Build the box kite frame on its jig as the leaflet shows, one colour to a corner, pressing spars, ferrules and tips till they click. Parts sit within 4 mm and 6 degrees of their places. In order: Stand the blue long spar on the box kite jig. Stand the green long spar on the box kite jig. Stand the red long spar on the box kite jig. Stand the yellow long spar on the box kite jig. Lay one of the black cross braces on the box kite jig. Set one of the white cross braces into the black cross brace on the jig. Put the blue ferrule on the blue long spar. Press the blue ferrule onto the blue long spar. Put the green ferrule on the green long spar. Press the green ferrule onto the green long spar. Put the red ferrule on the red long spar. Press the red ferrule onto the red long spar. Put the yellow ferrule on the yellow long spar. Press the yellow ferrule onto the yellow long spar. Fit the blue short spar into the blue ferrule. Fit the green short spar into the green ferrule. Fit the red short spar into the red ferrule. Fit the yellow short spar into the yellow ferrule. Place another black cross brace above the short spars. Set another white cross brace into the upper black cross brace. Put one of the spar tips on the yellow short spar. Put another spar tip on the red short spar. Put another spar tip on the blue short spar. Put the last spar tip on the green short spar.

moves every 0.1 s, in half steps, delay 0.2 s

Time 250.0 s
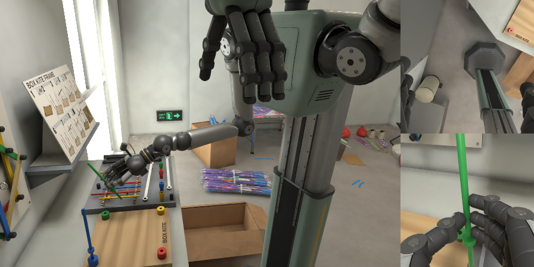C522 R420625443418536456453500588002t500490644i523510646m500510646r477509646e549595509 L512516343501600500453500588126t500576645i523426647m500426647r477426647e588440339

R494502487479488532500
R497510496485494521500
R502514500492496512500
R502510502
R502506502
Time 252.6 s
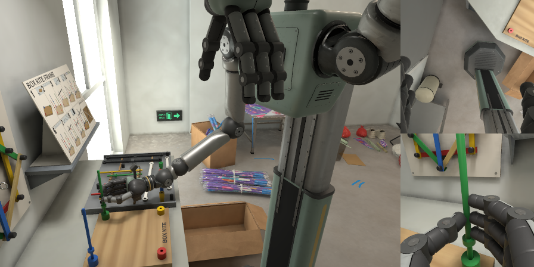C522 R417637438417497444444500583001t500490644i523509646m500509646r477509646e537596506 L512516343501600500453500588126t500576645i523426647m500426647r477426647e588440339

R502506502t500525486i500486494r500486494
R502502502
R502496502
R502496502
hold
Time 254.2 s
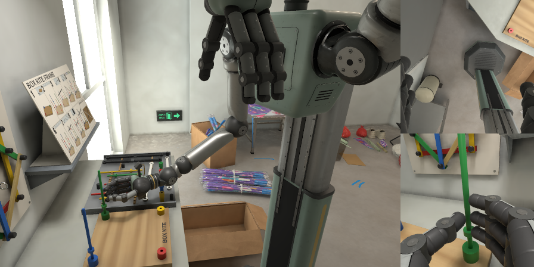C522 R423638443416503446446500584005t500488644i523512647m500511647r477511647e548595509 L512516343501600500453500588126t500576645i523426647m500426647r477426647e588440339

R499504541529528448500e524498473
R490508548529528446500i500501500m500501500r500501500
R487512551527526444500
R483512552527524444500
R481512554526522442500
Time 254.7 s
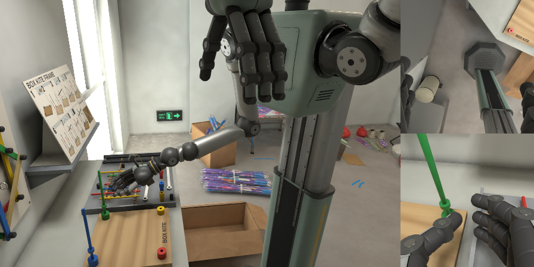C522 R423640455422559477469496595012t500484645i523514647m500514647r477515647e552595501 L512516343501600500453500588126t500576645i523426647m500426647r477426647e588440339

R482512550524520439500e383510492
R482514548522518439500e361500517
R479514551520516440500e353488518
R479514551518516440500
R483514540515512449500
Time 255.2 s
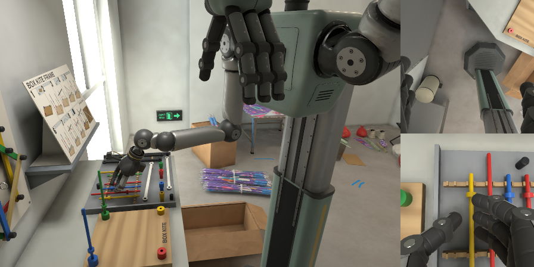C522 R419645469464593504482489598012t500484645i523514647m500514647r477515647e522596500 L512516343501600500453500588126t500576645i523426647m500426647r477426647e588440339

R488514526511508461500
R495514515506504475500
R499512506503502485500
R502510502
R500506502500500498500
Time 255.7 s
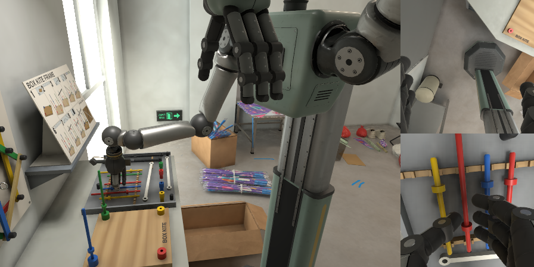C522 R416650475496599513485486598012t500484645i523514647m500514647r477515647e503591497 L511516343501600500453500588126t500576645i523426647m500426647r477426647e588440339

R500502502
hold
hold
R502518500
R502534500502498502500
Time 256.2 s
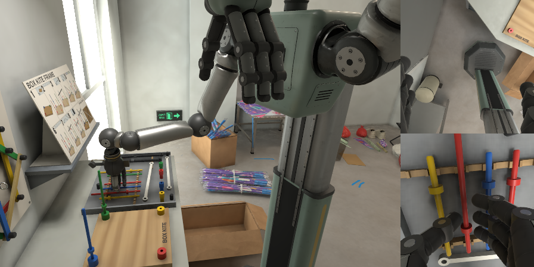C522 R417651475498599513485486598012t500484645i523514647m500514647r477515647e502590496 L512516343501600500453500588126t500576645i523426647m500426647r477426647e588440339

R502528502
R502516502
hold
hold
hold
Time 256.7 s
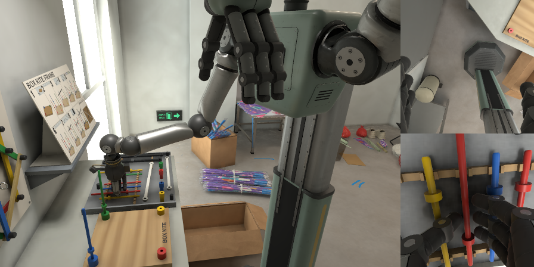C522 R417657475497599514484485598012t500484645i523514647m500514647r477515647e503591494 L512516343501600500453500588126t500576645i523426647m500426647r477426647e588440339

R502500502
Rt500504500i500497500m500496500r500497500
Rt500505500i500495500m500495500r500495500
Rt500505500i500495500m500495500r500495500
Rt500505500i500495500m500495500r500495500
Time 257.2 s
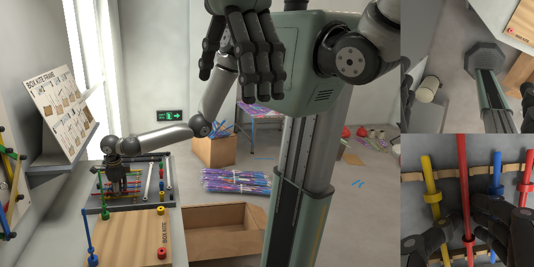C522 R417657475497599514484485598009t500486645i523513647m500513647r477513647e503591494 L512516343501600500453500588126t500576645i523426647m500426647r477426647e588440339

Rt500500499i500499500m500499500r500495500
Rt500502499i500499499m500498499r500499499
Rt500510496i500495498m500495498r500496498
Rt500518492i500491496m500491496r500492496
Rt500522489i500488495m500488495r500489495
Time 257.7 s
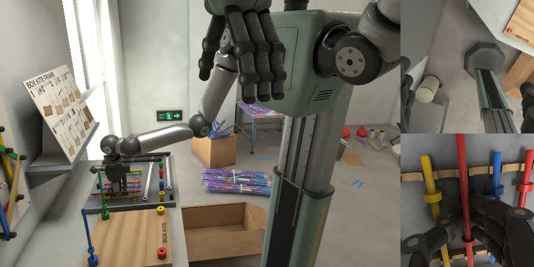C522 R417657475497599514484485598005t500487645i523510647m500510647r477510647e503591494 L512516343501600500453500588126t500576645i523426647m500426647r477426647e588440339

hold
Rr500489495
Rt500519490m500488495
hold
hold
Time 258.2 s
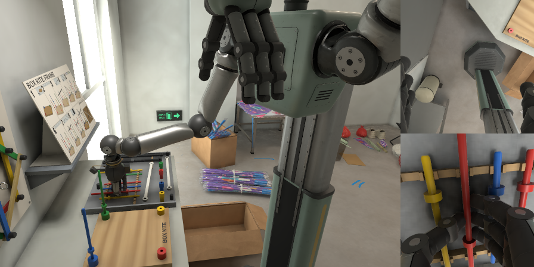C522 R417657475497599514484485598001t500490644i523510647m500509647r477509646e503591494 L512516343501600500453500588126t500576645i523426647m500426647r477426647e588440339

R500488500
R502476500
R508458499497496509500
R519442491493492519500
R540432475491486530500
R564428458488482537500
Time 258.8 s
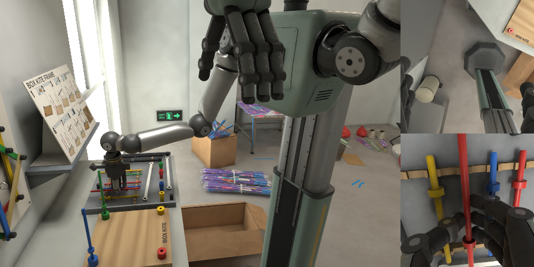C522 R418649474490599512482486597001t500490644i523510647m500509647r477509646e508592499 L511516343501600500453500588126t500576645i523426647m500426647r477426647e588440339

R580438447485480539500
R587448442484480537500
R587458440484482535500
R588462437482482536500
R588466436482482534500e536476579
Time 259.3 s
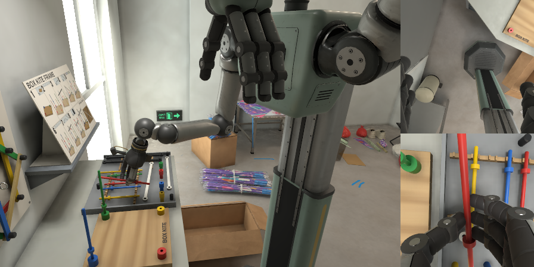C522 R436634461458591497470490595001t500490644i523510647m500509647r477509646e533594516 L512516343501600500453500588126t500576645i523426647m500426647r477426647e588440339

R590468433482480534500
R588472434480480534500
R587474430477480532500
R582474422476478535500e542486521
R574478416474476537500e524488518
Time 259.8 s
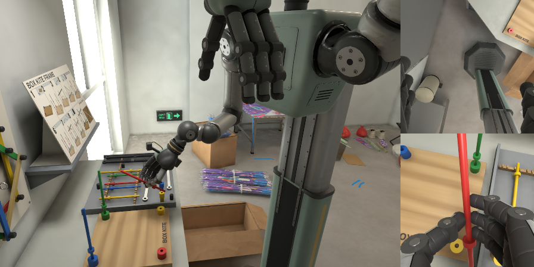C522 R459625442435570472456495590001t500490644i523510647m500509647r477509646e545589531 L512516343501600500453500588126t500576645i523426647m500426647r477426647e588440339

R559486410470476538500e504494509
R546492402466474539500
R521502399464472539500
R504512398464470537500
R494518412467474532500
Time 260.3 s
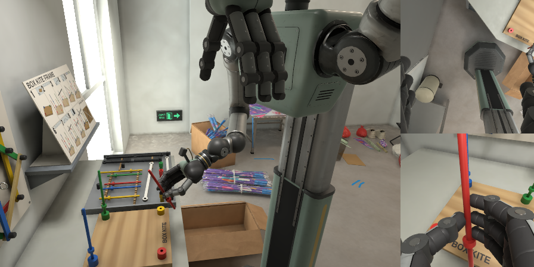C522 R476620416426533442438499579001t500490644i523510647m500509647r477509646e545589530 L512516343501600500453500588126t500576645i523426647m500426647r477426647e588440339

R492522434474480525500
R495522462484486515500
R499522484491492506500
R499516496496498503500
R498508500
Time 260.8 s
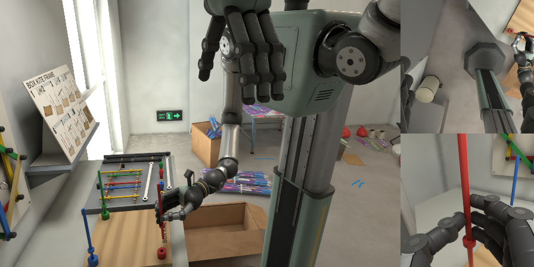C522 R475625397434501425425500566001t500490644i523510647m500509647r477509646e537593520 L512516343501600500453500588126t500576645i523426647m500426647r477426647e588440339

R498504502
hold
hold
hold
R505510503
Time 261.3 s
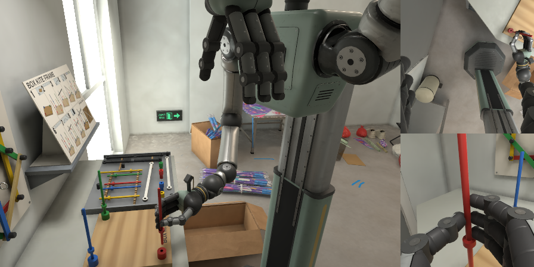C522 R475627397434500425425499566001t500490644i523510647m500509647r477509646e537593519 L512516343501600500453500588126t500576645i523426647m500426647r477426647e588440339

R505522505502500498500t500518491i500488495m500487494
R503520504
R500516498
R497510496
R498508498
